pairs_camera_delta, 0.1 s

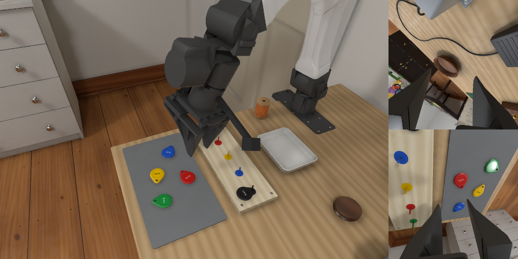R 11 38 540, -35 67 65, -69 29 -67, 47. L 323 298 189, -60 70 37, 73 68 -11, 75. Camera 1225, 1 -73 -68

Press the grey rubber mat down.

R: position x=-11 y=+24 z=-6 rotation rx=+8.1 ry=-6.5 rz=-5.4 grip=+1
